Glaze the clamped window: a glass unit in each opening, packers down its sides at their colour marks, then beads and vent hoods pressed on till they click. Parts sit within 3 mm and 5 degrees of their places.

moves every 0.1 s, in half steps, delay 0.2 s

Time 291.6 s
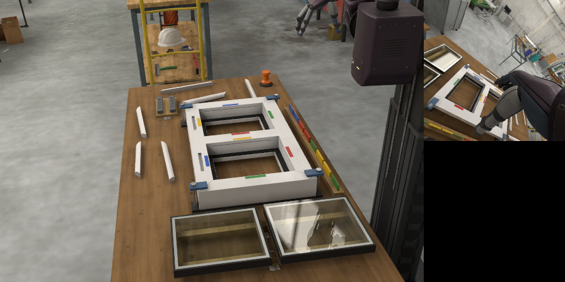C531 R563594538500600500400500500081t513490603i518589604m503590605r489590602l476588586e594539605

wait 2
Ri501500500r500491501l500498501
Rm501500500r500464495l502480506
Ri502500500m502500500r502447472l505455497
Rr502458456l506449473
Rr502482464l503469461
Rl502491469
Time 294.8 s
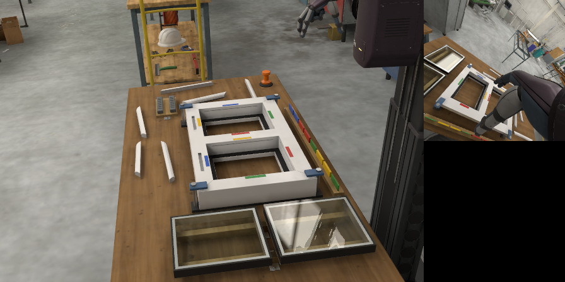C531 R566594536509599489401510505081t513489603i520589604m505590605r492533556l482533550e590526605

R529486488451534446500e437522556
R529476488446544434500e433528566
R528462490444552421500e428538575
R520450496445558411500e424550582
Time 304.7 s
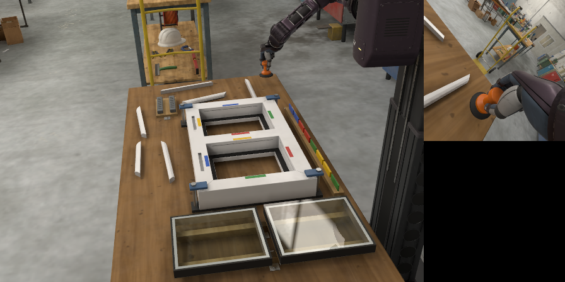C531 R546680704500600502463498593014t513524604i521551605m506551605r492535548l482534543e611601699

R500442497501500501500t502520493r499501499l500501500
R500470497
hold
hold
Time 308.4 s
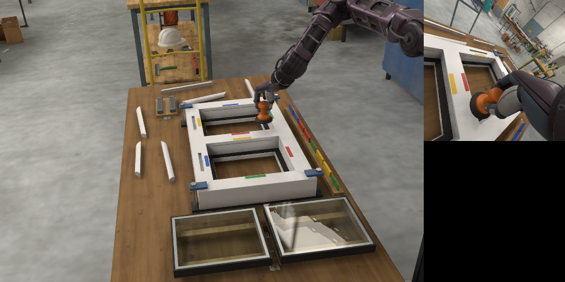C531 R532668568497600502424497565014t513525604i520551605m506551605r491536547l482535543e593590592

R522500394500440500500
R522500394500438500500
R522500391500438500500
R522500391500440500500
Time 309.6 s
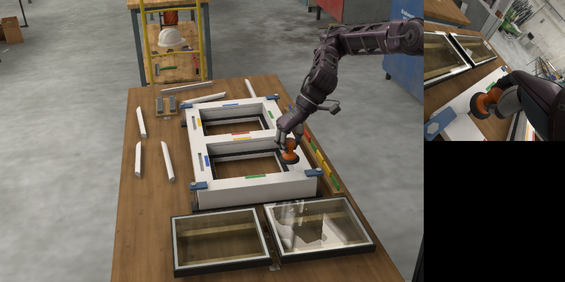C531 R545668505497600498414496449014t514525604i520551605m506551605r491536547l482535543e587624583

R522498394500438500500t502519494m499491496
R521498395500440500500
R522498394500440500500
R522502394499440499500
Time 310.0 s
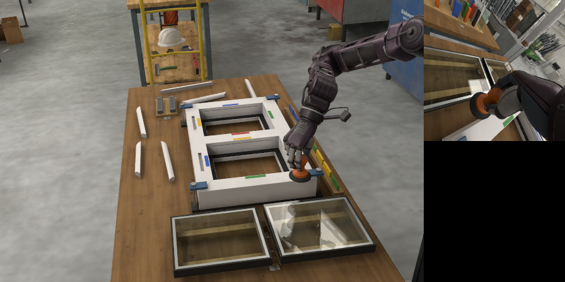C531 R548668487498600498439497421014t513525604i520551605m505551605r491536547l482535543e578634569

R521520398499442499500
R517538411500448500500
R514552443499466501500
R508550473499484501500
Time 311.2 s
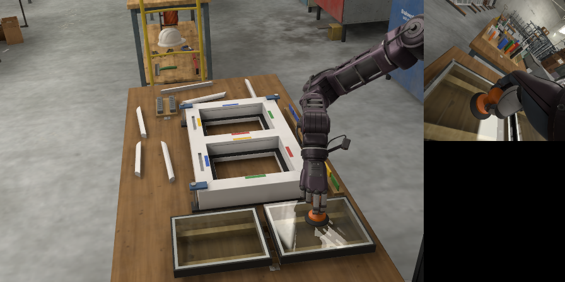C531 R553679461499600496486496401014t513525604i520551605m505551605r491536547l482535543e571643550

hold
R503512503497500503500t503529487i498484493m500486492r500500501
R504524504493500505500t505537479i497479490m499482489
R504528504t505538479m499481489
R503522503m497480488
Ri498478490m499481489r500500499
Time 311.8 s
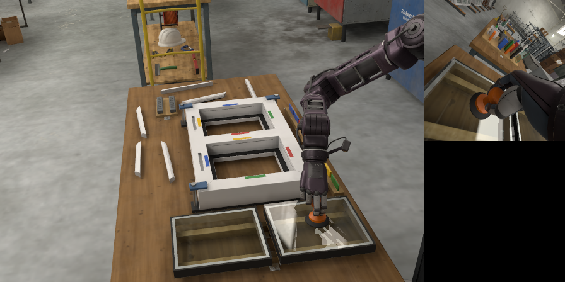C531 R554682462498600494486493401013t512526604i519551605m506551605r491536547l482535543e573644552

R500510500i499477489
R501498499
R501484499
R501470499
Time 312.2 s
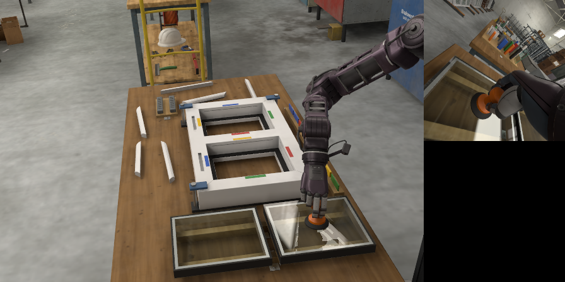C531 R554683462497600493486493401011t512527603i520551605m503551605r491536547l482535543e574644552

R501458499
R503462497
R504478498
R503484500
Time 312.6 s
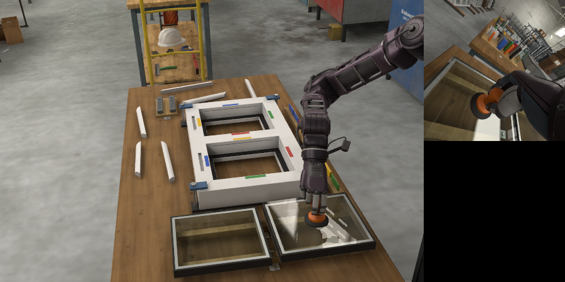C531 R553679462498600494486493401012t512527603i520551605m503550605r491536547l482535543e572643552

hold
hold
hold
R504462498
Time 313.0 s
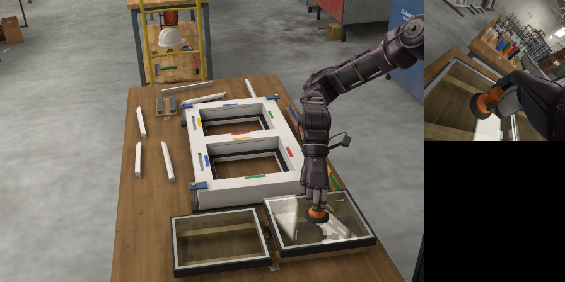C531 R553677462498600494486493401012t512527603i520551605m503550605r491536547l482535543e572642552

R503430500
R496406510499500501500
R489410525
R477426550
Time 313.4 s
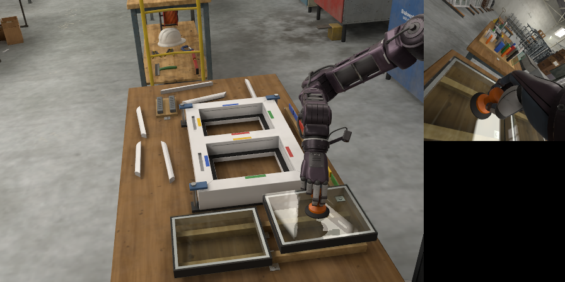C531 R553667463497600493486493401012t512527603i520551605m503550605r491536547l482535543e569639552

R466452571
R460476585
R459488589
R457494588
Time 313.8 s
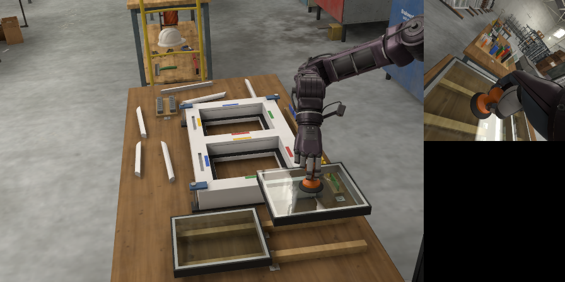C531 R546658475497600493486493401012t512527603i520551605m503550605r491536547l482535543e570630563

R457494588
R457494588t506535480
R457492588
R457492588
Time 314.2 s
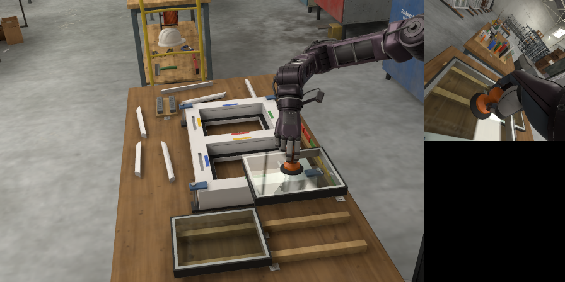C531 R537658493497600493486493401012t512527603i520551605m503550605r491536547l482535543e576623574

R458492586
R459492589
R457490588
R458492586
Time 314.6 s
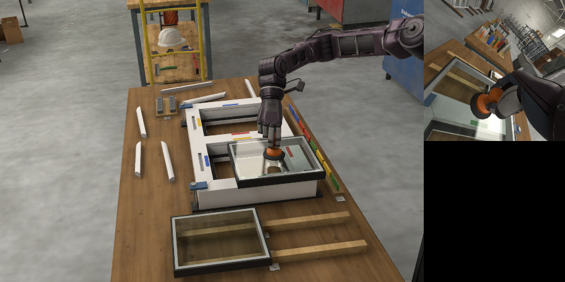C531 R529658509497600493486492401012t512527603i520551605m503550605r491536547l482535543e580617580

R460494585
R464510580
R467526570e496504496
R480538544e498512493
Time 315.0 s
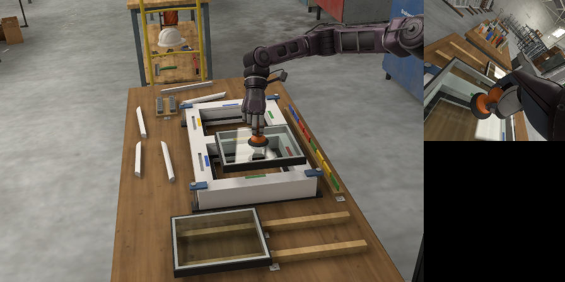C531 R520658526497600493486492401012t512527603i520551605m503550605r491536547l482535543e581616582

R493536520e498514493
R503520503e498510496
R504504498e503502500
Re500498500
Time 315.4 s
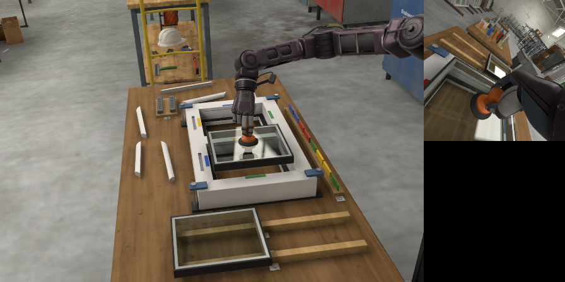C531 R516667535497600493486493401012t512526603i520551605m503550605r491536547l482535543e580618580

hold
R504490498
hold
hold
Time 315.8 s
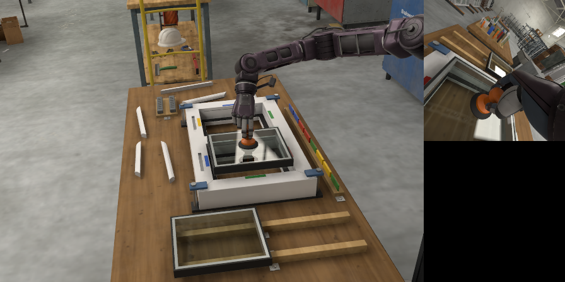C531 R516668534497600493486493401012t512526603i520551605m503550605r491536547l482535543e580618580

R505488497
hold
R505488497
hold
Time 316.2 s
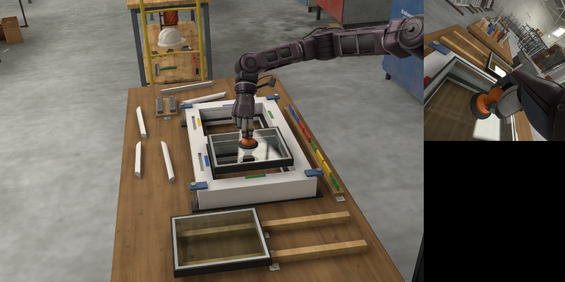C531 R516667534497600493486493401012t512526603i520551605m503550605r491536547l482535543e580618580

hold
hold
R504504498499500501500
R504516498499498501500
R504526498
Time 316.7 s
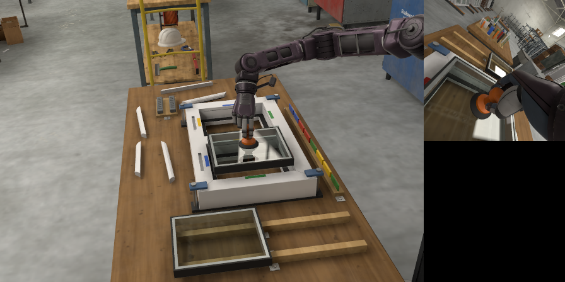C531 R516667534497600493486493401012t512526603i520551605m503550605r491536547l482535543e581618580

R504528498
R504532498
R504530498t505535481i496476488
R504524498
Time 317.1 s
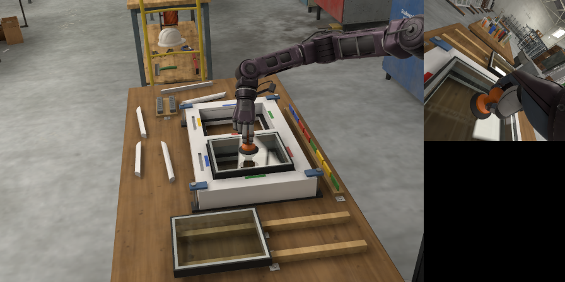C531 R516675534497600492487492401012t512526603i520551605m503550605r491536547l482535543e580622579

R504516498
R504506498
hold
hold
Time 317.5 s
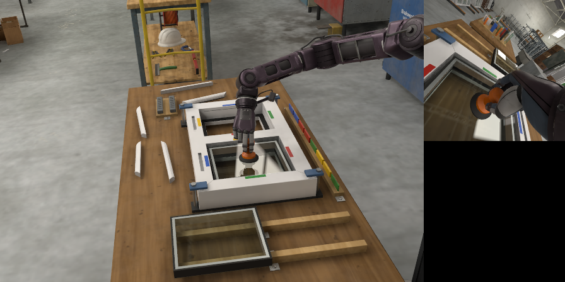C531 R516681534497600492487492401012t512526603i520551605m503550605r491536547l482535543e580625577

hold
hold
hold
R503490500
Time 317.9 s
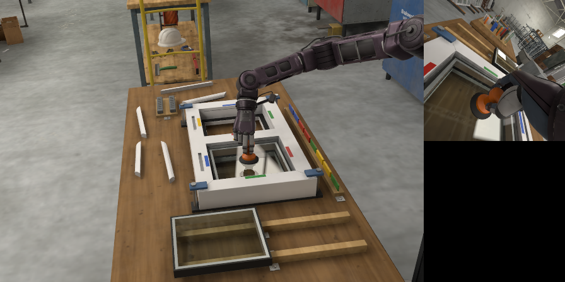C531 R516681534497600493487492401012t512526603i520551605m503550605r491536547l482535543e580625577

hold
R504494498
R504498498
R504500498
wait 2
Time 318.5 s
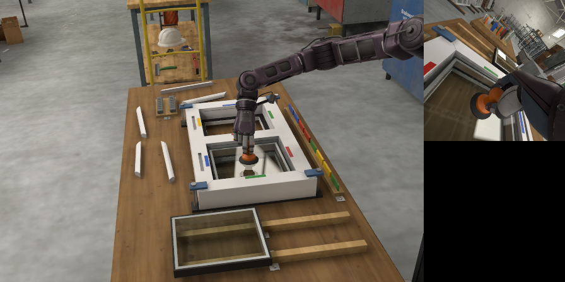C531 R516681534497600492487492401012t512526603i520551605m503550605r491536547l482535543e580625577

R503504497507500498500
R503510497515500495500
R502514494525500493500
R502514494532500491500
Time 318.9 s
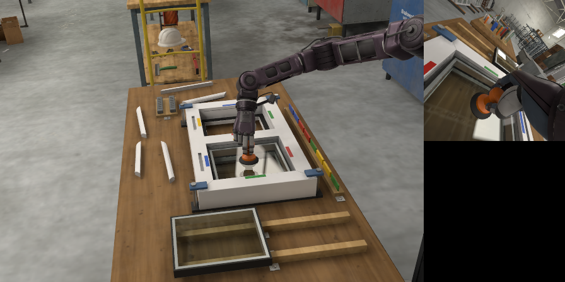C531 R516682534497600495487495401012t512526603i520551605m503550605r491536547l482535543e579625576

R502516494536500492500
R502518491539500492500
R504518490541500493500
R502516489541500493500
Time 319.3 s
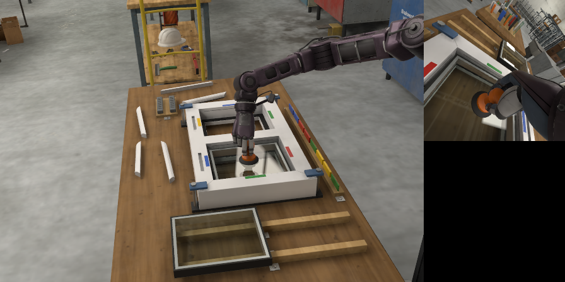C531 R516682533501599516486517402012t512525603i520550604m503550604r491536547l482535543e575624573

R502516489536500492500e474498472
R502516491529500494500t505539481i496479490e476496476
R503518497521500495500t506540479i497482492m501484492e485496484
hold
